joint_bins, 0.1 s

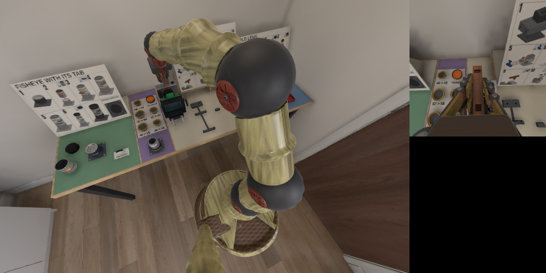R joints -17 2 25 85 -13 35 22, 715 170 226, 56 3 -82, 6 -100 0, 23. Torso joints 40. Base. Camera 39 171 713, 46 -16 -87, -33 -94 0

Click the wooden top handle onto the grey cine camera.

128 128 128 128 128 128 128 74 128 128 128 128
